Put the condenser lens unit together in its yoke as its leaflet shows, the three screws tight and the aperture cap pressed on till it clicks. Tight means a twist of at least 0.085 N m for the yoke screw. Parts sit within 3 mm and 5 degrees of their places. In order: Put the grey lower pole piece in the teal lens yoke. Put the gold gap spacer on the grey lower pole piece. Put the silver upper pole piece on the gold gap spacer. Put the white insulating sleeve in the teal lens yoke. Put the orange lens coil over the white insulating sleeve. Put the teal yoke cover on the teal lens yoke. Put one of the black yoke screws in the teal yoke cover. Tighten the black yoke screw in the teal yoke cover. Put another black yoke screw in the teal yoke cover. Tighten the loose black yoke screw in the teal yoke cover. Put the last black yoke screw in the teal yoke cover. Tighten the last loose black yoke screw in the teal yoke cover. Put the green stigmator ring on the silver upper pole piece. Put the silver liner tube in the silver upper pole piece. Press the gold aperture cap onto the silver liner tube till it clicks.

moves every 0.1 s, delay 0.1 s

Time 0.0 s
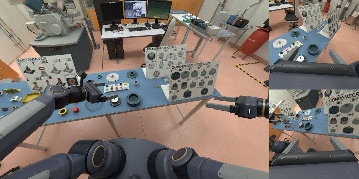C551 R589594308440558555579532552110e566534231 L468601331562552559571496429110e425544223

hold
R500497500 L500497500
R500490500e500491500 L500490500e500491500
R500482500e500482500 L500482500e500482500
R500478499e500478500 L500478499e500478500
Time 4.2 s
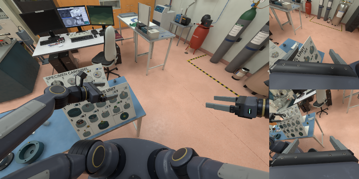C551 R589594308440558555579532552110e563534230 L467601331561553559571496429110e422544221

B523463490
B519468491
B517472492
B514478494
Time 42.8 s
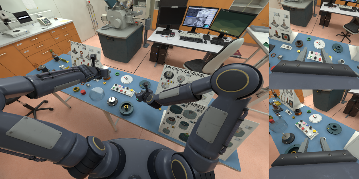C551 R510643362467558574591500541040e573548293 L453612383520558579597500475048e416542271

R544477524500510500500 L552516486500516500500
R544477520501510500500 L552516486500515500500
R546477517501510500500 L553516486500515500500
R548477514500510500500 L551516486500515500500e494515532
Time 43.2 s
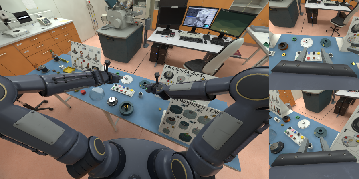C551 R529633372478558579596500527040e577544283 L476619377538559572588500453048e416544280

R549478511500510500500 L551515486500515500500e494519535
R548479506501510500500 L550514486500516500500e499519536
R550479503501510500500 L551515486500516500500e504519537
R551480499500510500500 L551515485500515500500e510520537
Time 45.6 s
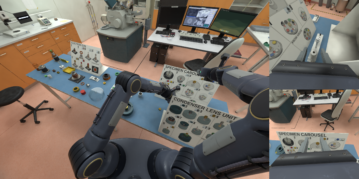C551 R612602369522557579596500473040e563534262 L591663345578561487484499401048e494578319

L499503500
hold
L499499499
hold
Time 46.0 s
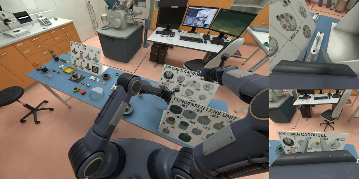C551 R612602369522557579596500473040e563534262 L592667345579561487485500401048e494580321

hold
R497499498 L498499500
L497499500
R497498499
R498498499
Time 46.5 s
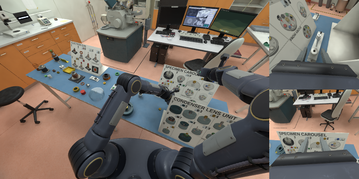C551 R612603369522557579596500473040e563534262 L591667345579561487485500401048e494580321

hold
hold
L507502496501499500500
L513506494
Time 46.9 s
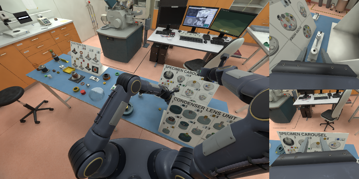C551 R611602369522557579596500473040e563534262 L591667345579561488485500401048e494580321

L511512495
L503516498
L500517500
L499515500
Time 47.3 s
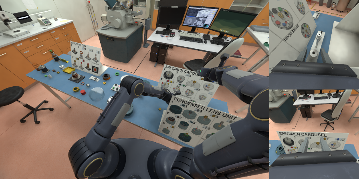C551 R611602369522557579596500473040e563534262 L595673344579561489486500401048e497585321

L499509499
hold
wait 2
L499499499500500500460
L499499499500500500460
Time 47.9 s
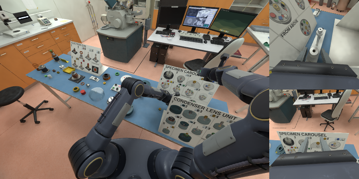C551 R611602369522557579596500473040e563534262 L595676344579561489486500401048e498588322

L499499499500500500460
hold
L499499500501500500460
L499499499
hold
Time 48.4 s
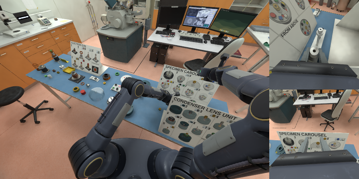C551 R611602369522557579596500473040e563534262 L595676344579561489485500401028e498588322

hold
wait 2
L499487499
L498476499
L496468502
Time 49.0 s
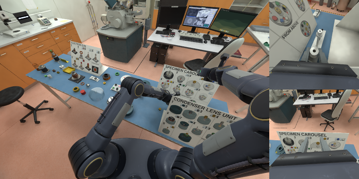C551 R611602369522557579596500473040e563534261 L595673344579561489486501401028e498587322

L491466505500498500500
L481467515500492500500
L472470524500486499500
L466473530500483499500
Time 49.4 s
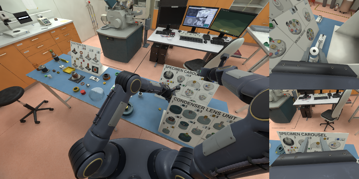C551 R611602369522557579596500473040e563534262 L590660349579561496494501400028e493576318

L464475531500483500500
L463476532500483500500
L462475532500483500500
L462476532500483500500
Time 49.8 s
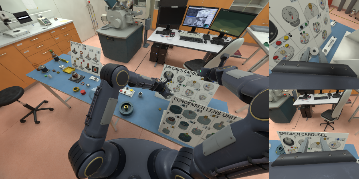C551 R612602369522557579596500473040e563534262 L574649363578561516520501402028e481565317

L463476532500483500500
L463476530500483500500
L461476530500482500500
L461479525500482500500
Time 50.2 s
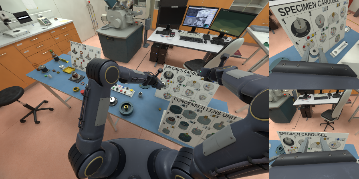C551 R612602369522557579596500473040e563534262 L558639377571561536545501411028e473556312

L460483520500482500500
L460487513501482500500
L460492506501482500500
L460497499500483500500
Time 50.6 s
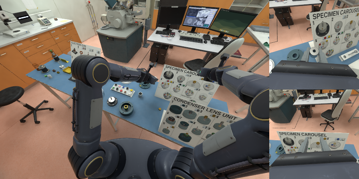C551 R612602369522557579596500473040e563534262 L541632385559560554567501426028e466550307

L461500493500483500500e459501505
L462503486500483500500e470499498
L463507479500483499500e479497494
L462511473500482500500
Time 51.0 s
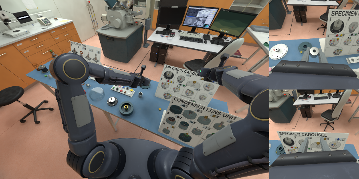C551 R612602369522557579596500473040e564534262 L524633381543561567584500446028e449549308

L463514469500482500500
L463517466500483500500
L462519464500483500500
L462518463500482500500
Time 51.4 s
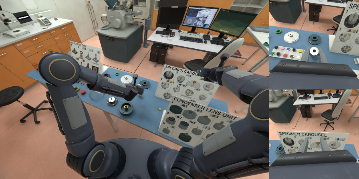C551 R612602369522557579596500473040e564534262 L508640368524560576595500470028e444547305

L463517464500483500500
L463518464500483500500
L463520464499482501500
L467523468499484501500
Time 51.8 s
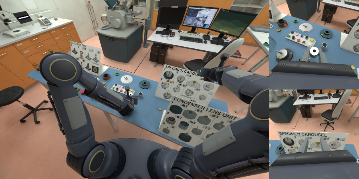C551 R612602369522557579596500473040e564534262 L492647353504560580600499495028e445547305

L474528474500488500500
L484530483500492500500
L493528492
L498517497
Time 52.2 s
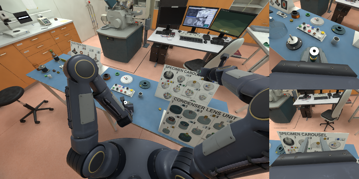C551 R612602369522557579596500473040e564534262 L483659344492560580599500511028e453554314

L499506498
hold
hold
hold
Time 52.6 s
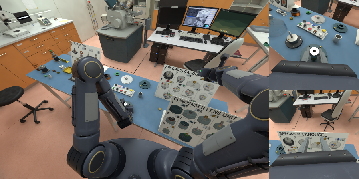C551 R612602369522557579596500473040e564534262 L482662343491560580599500511028e456558318

hold
L500500500
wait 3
L500500500
L501501501
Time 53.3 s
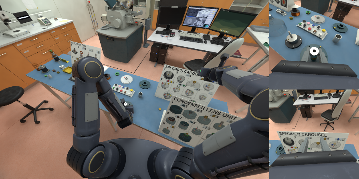C551 R612602369522557579596500473040e564534262 L483662344491560580599500511028e457559318

L502502502
L501503501
L501504500
L500504500
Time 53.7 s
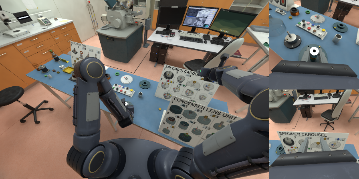C551 R612602369522557579596500473040e564534262 L483664345491560579599500511028e457560319

L500504499
L499504499
L499504499
L500504499
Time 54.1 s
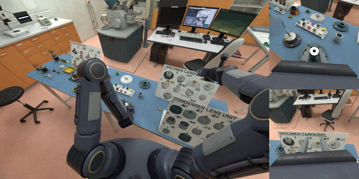C551 R612602369522557579596500473040e564534262 L483666345491560579599500511028e459562321

L500503499
hold
hold
L500499499500500500500
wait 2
